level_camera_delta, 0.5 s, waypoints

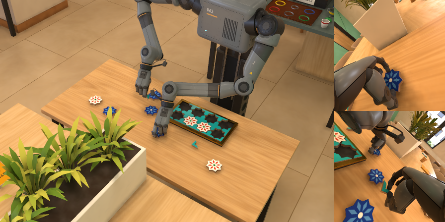R -80 1309 1557, -1 100 0, -32 0 -95, 0, tips 17 36 108, 25 56 110, 6 45 63, -14 43 56. L 2 1352 1331, 0 100 -1, 27 1 96, 32, tips 17 -13 111, 27 -80 113, 6 -44 71, -13 -40 63. Base. Camera 1364, 2 67 74, 100 -3 0

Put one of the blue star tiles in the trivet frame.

R549501494501467500501t502510496i499491495m500500500r500500500 L525466500501501500485t501495500i500506499m500500497r500499497 B500500500
